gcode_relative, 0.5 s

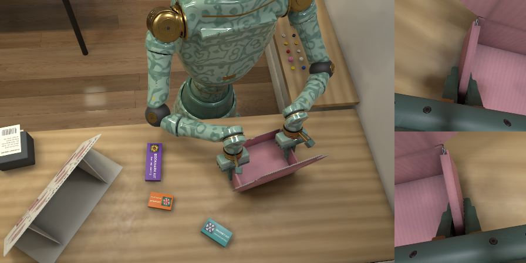R 523 -120 23, 38 0 -92, 3 -100 1, 13. L 516 119 33, 40 1 -92, 3 -100 0, 9. Base. Camera 815 -451 1243, -38 20 -91, 33 94 7

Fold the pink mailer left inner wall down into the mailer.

T2 G91 G1 X-0.8 Y0.3 Z-10.5 A0.2 B0.2 C-0.1 S23.9
